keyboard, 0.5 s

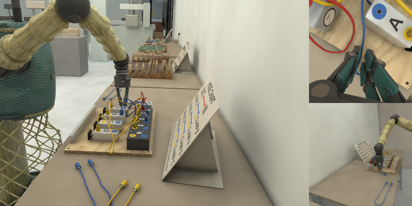R -156 449 1278, 5 98 -20, -97 0 -24, 12. Base. Camera 501, 1 33 94, 100 -3 0

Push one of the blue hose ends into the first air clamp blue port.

> r7 w1 q1 z10
